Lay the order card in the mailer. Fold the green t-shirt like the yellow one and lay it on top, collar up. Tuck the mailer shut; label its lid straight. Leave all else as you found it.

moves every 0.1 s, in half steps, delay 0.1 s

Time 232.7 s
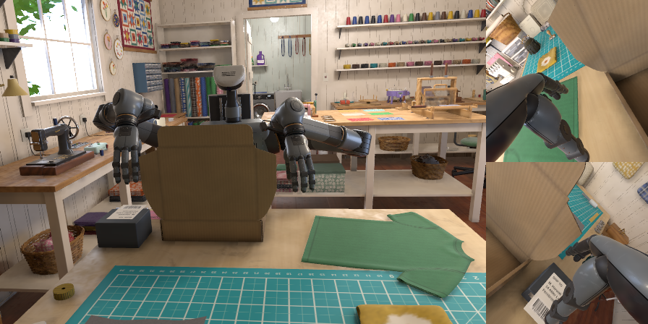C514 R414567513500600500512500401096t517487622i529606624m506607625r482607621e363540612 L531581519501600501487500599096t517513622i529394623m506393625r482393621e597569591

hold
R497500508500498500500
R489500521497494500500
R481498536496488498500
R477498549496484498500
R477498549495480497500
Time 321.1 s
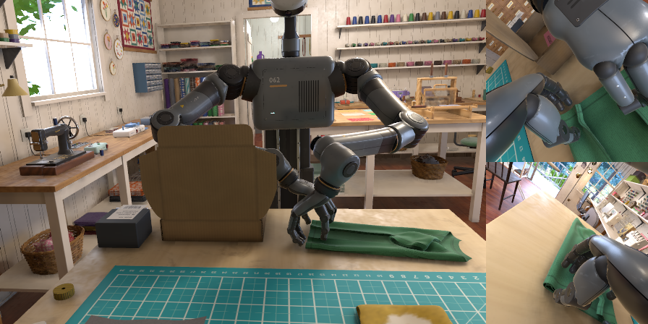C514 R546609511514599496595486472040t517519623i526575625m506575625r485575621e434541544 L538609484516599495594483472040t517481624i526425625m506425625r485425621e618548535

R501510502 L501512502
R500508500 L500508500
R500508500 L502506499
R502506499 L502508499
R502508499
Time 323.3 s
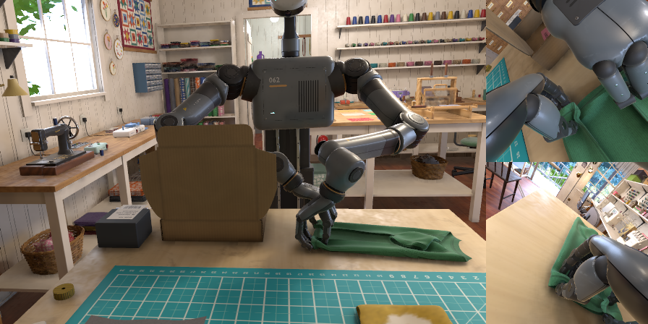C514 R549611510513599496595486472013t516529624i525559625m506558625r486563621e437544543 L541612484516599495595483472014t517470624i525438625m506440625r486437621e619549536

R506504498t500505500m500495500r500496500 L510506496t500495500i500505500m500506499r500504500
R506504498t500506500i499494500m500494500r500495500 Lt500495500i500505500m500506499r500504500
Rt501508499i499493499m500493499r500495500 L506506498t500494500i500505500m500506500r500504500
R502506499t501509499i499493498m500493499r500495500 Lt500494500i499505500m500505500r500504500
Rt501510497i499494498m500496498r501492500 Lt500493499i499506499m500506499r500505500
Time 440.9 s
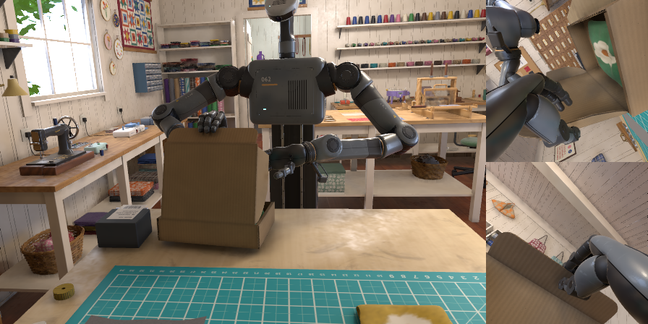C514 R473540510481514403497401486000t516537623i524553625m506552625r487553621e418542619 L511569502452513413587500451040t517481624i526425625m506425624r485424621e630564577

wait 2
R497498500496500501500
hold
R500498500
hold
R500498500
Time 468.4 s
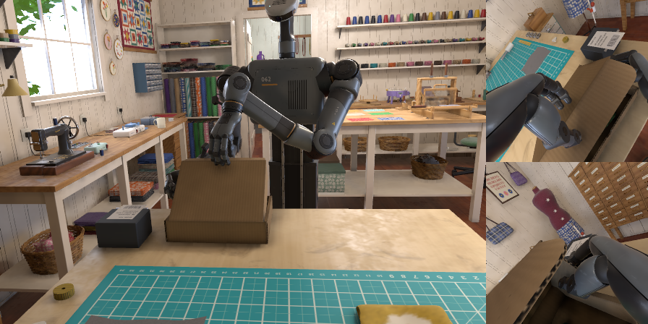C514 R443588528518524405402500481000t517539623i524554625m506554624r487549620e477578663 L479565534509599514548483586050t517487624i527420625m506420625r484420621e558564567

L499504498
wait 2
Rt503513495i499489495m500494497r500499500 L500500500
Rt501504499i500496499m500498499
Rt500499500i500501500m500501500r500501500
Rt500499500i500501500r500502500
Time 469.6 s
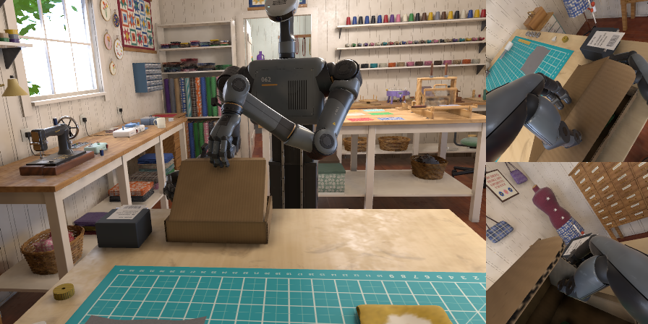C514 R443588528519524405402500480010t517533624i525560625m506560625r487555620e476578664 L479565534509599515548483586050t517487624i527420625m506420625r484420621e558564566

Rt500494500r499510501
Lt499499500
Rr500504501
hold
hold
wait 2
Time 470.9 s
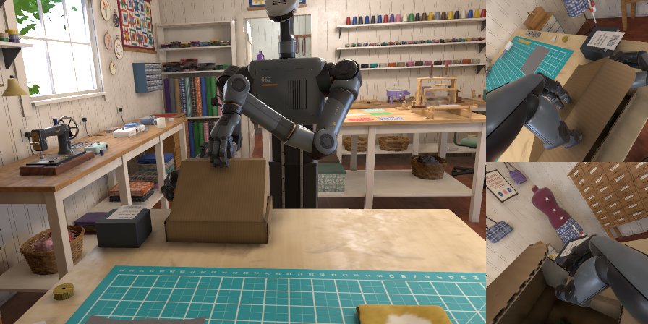C514 R442589533519525405402500480027t517525624i525568625m506568625r486568621e478576669 L479565534509599515548483586050t517487624i527420625m506420625r484420621e558564566

R451490529507494499500e444474530
R444486503513492497500e384464519
R446480481517490495500e344446501
R456480462520486493500e331430480
R468484454523484493500
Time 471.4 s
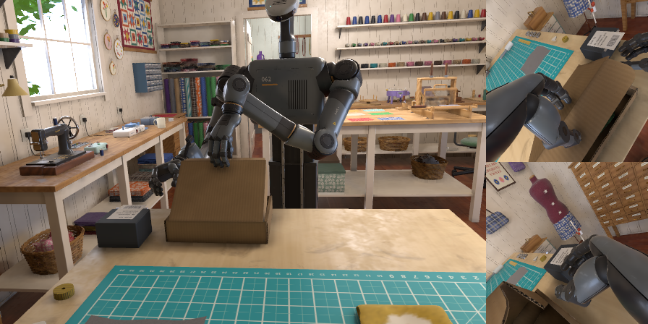C514 R430586538526534410404504473027t517525624i525568625m506568625r486568621e456566675 L479565535509599515548483586049t516486624i527420625m506420625r484420621e559564566

R479486449524482495500 Lt501500500
R489488448524482495500
R495492449523482493500
R496494450523482493500
R496494450524482495500 L501502502498500501500e506500495
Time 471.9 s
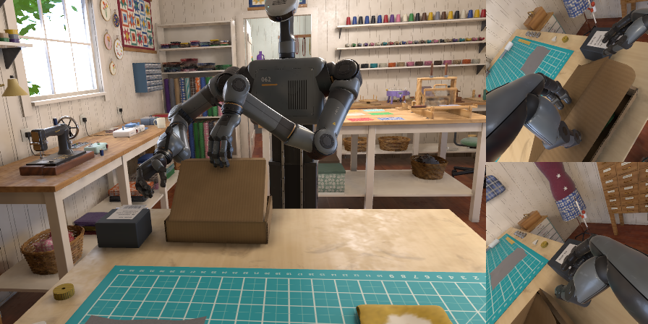C514 R425583525543549424410517460027t517525624i525568625m506568625r486568621e423544660 L479565534509599515548483586050t517486624i527420625m506420625r484420621e559564566

R498494449524482495500 L500504503497500503500e515500490
R499496448524482495500 L501508504495500504500e519502489
R502498448524482495500 L502508506495500504500e521504490
R508502448523482493500 L502510506493500504500e521504490
R517504443523482493500 L502510506493500504500e521502490
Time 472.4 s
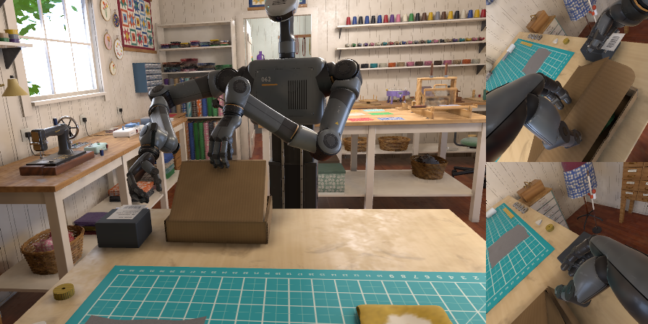C514 R425582512557561444419532451027t517525624i525568625m506568625r486568621e411523638 L479567535506599512548487587050t517487623i527420625m506420625r484420621e562564564

R525510441522480494500 L501510507494500505500e521502490
R530512440523480496500 L502510506494500505500e521500490
R531514441523482496500 L502510506493500504500e521500490
R531512441522482494500 L502510506493500504500e519498489
R532516445522484494500 L501510504494500505500e521498487
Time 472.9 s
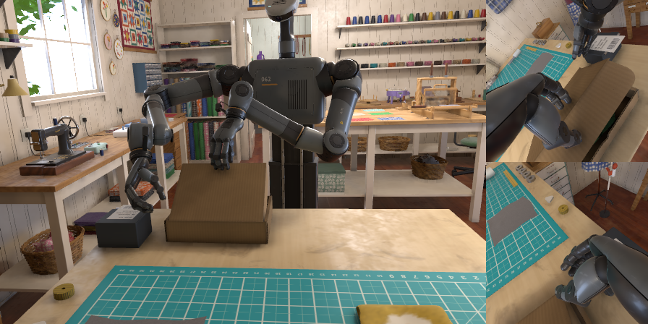C514 R431585497568566468430547446027t517525624i525568625m506568625r486568621e412524615 L479569537503600505548494587050t517487624i527420625m506420625r484420621e568564561

R537518449520484496500 L501510504494500505500e518498487
R544522459516486497500 L502510506493500504500t500498500e518496487
R550524469513488497500 L501510504493500504500e516496488
R552526481511492498500 L501508504494500502500e516494488
R555528487509494498500 L502508506495500504500e515494487
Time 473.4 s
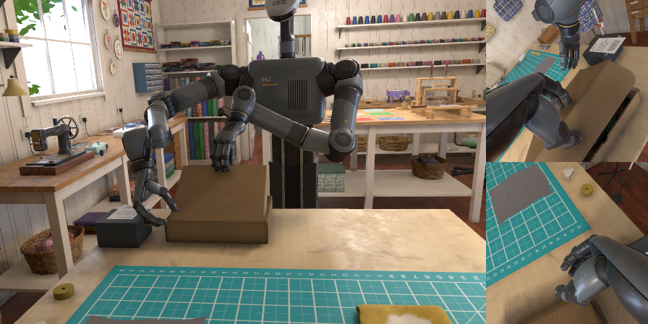C514 R442591486575566490440559446027t517525624i525568625m506568625r486568621e422529595 L479571538499600499548502588051t517487624i527420625m506420625r484420621e573564558

R555528487507494499500 L501508504495500504500e515492487
R557528490507492499500 Le511492488
R557528490507494499500 L500502500498500501500t500498501
R556530494507496499500
R554526498506496498500
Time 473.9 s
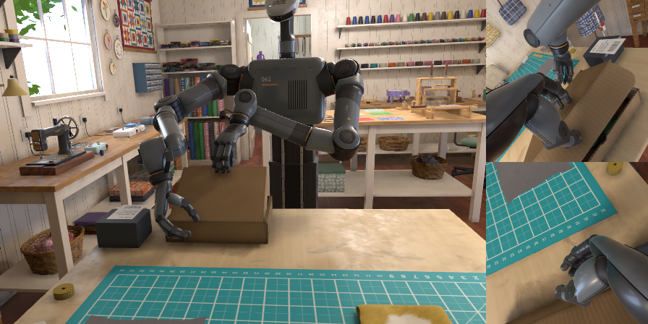C514 R458598483576565500445564447027t517525624i525568625m506568625r486568621e429533586 L479573539497600495548505588050t517487624i527420625m506420625r484420621e575562555

R549522502
R537518502 Lt500497499
R525512505
R513508502
hold
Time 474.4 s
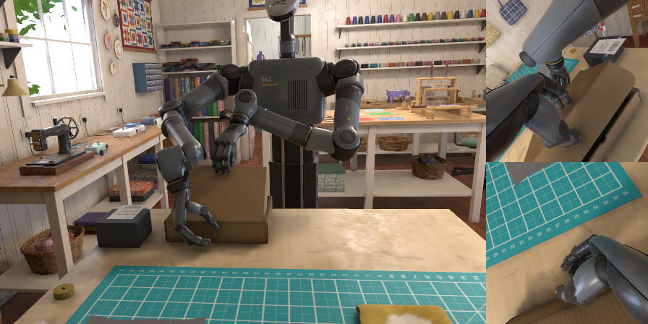C514 R469604484576564503446566448027t517525624i525568625m506568625r486568621e433536584 L479573539497600495548505588049t517486624i527420625m506420625r484420621e575562555

hold
R500500500 Lt500499500
hold
R500500503
R501500507
R501500510
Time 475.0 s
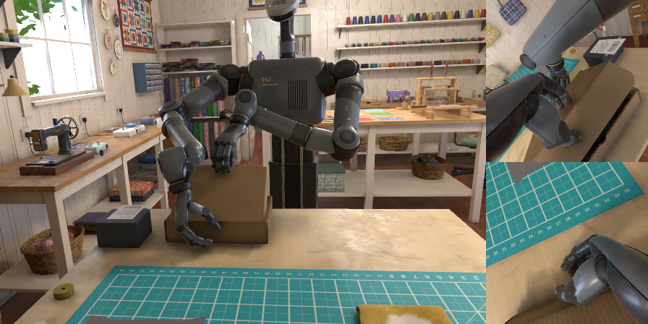C514 R470604484576564503446566448027t517525624i525568625m506568625r486568621e433537584 L479573539497600495548505588049t517486624i527420625m506420625r484420621e575562555

R502498511
R502498511
R502500511
R501500513 L500502500498500501500e506494492
R502500511 L502504499496500501500t500499500e508490488
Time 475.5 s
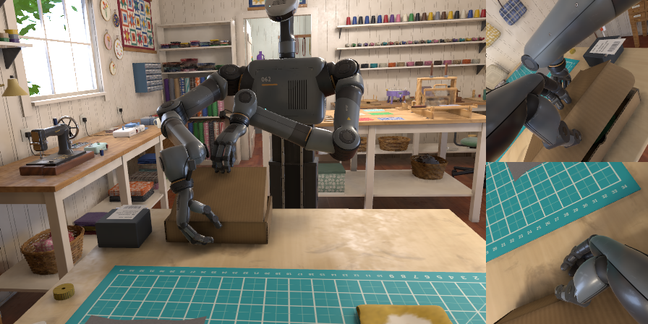C514 R470604487576564503446566448027t517525624i525568625m506568625r486568621e431537587 L479573539497600495548506588049t517486624i527420625m506420625r484420621e575562555

R501500510t499500500 L502506499496500501500e508494491
L502508499494500502500t500499499
Rt497498501 L502506499494500502500
R501502504 L502506499494500502500
Rt496497501e497492497 L502508499495500504500t499497500
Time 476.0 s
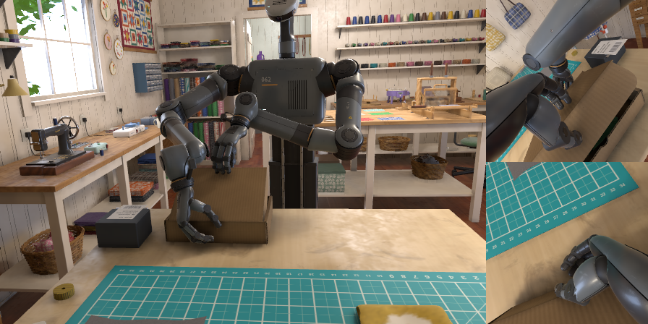C514 R470604488576564503446566448024t519528624i525568625m506568625r485569621e429537588 L479574539495599491548510587052t517488623i527420625m506420625r484420621e577561553

Rt496496500 L502510499495500504500t499496500
L502510499494500502500
Rt496495500r500499499 L502510499494500502500t499495500
Rt495495500 L500510497494502502500t499494500
L500510497493502504500
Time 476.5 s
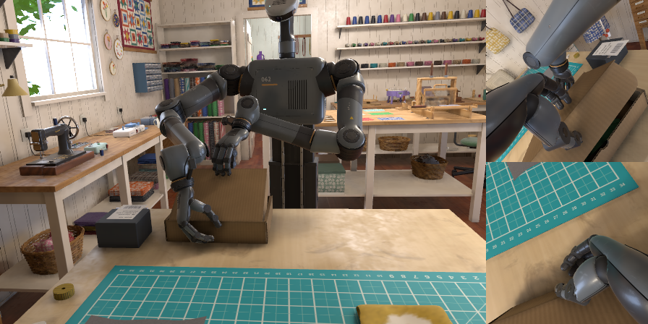C514 R470604489577564503446566448024t518528624i525568625m506568625r486568621e429535588 L479576539493599487547515587052t517489623i527420625m506420625r484420621e579561554

Rt495494500 L502510499493500504500t499493501
Rt495494500 L502510499494500502500
Rt495493500r500500501 L500512497494500502500t499492500
L500514497494500502500
L502514496493500504500t499491499
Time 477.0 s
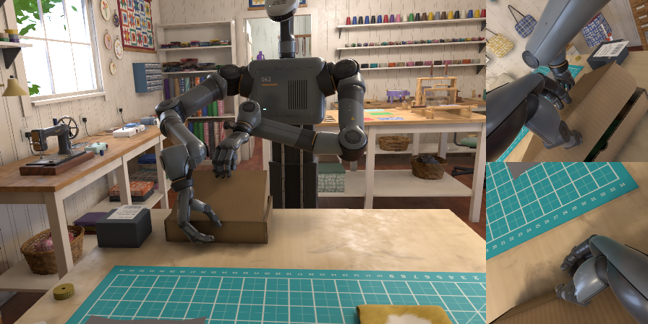C514 R470604488577564503446566448024t518527623i525568625m506568625r486568621e429535588 L479578539490598482547520586052t517489624i527420625m506420625r484420621e581562554

Rt494492501 L500514494493500504500
L500514494494500502500
L500514494494500502500t499491499
Rt494491501 L500514494493500504500
L500514494
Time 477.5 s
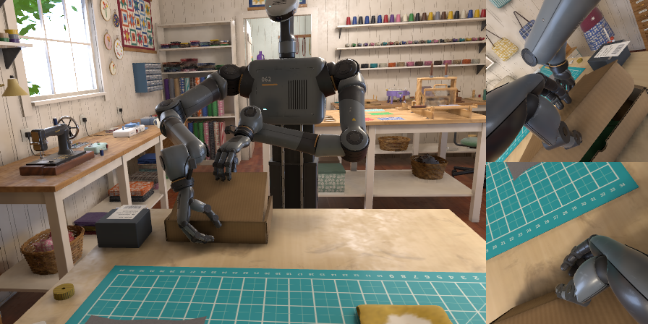C514 R470604488577564503446566448024t517527623i525568625m506568625r486568621e429535588 L479581539488597477547526584052t517488624i527420625m506420625r484420621e583563555

L501512492496500501500t499490500
Rt494490501 L501510492496500501500
Lt499489500
R501502504t493490501
Rt493489501 Lt499489499
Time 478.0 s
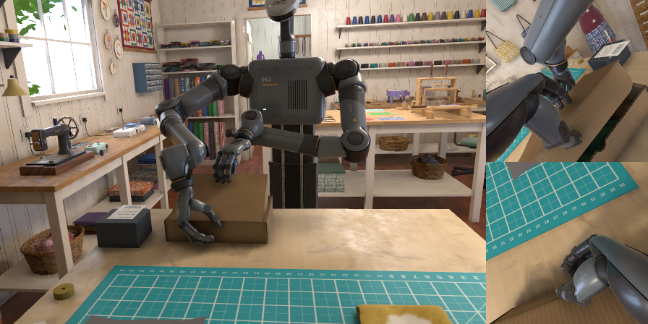C514 R470604488577564502446566448025t517527623i525568625m506568625r486568621e429535588 L479582539486596475547528584051t517488624i527420625m506420625r484420621e584563555

Lt500489499
Lt500488499
L499504493497498503500
Rt493488500 L501506492
L501508492496500501500
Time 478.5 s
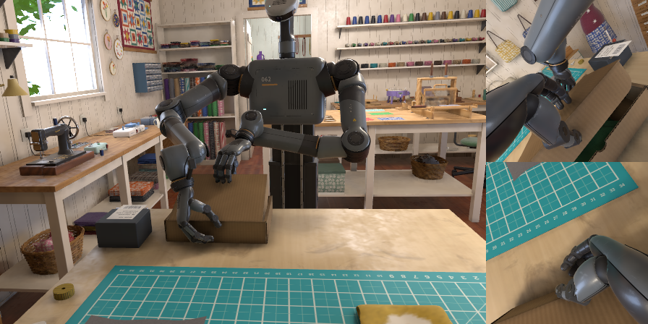C514 R470604488577564502446566448025t517527624i525568625m506568625r486568621e429535588 L479583538486596475546529584050t517487624i527420625m506420625r484420621e585564555

L501510492494500502500
L501510492494500502500t499489499
L499512493494500502500
Rt494487501 L500512494494500502500
L500512494494500502500
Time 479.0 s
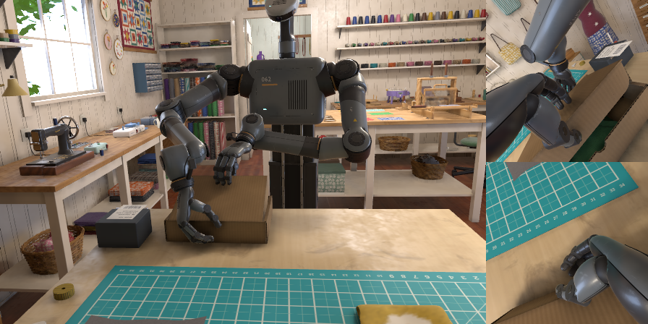C514 R470604488576564502446566448025t517527623i525568625m506568625r486568621e429535588 L479585538484595472546533583050t517486624i527420625m506420625r484420621e586564556

L500510494
L502508493
Rt494487500
Rt494486500
hold
